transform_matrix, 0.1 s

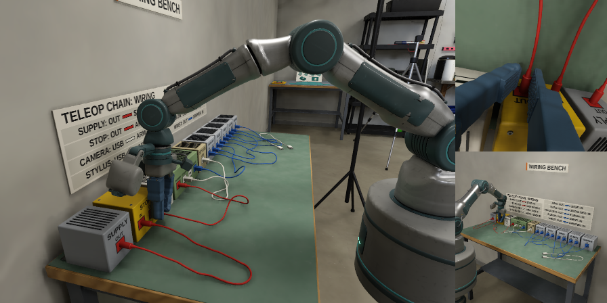R 626 388 864, -4 15 -99, -25 96 15, 16. Base. Camera 186 811 1239, 46 -82 -34, -87 -49 0
matrix: -0.969 -0.245 -0.038 0.626 -0.248 0.957 0.149 0.388 0.000 0.154 -0.988 0.864; gripper: 0.016
base: 0.000 0.000 0.000

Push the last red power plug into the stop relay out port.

matrix: -0.969 -0.243 -0.038 0.625 -0.246 0.958 0.147 0.387 0.001 0.152 -0.988 0.874
